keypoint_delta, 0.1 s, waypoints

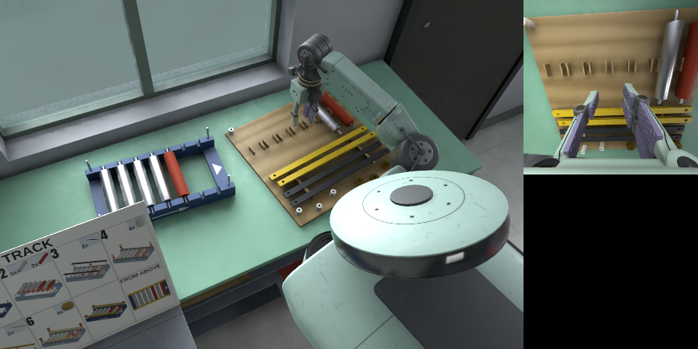R 171 969 904, -1 100 -1, 85 1 52, 39. Base. Camera 1083, 4 81 58, 100 -5 0

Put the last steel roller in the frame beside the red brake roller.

R529502518499500504502499499 B500500499
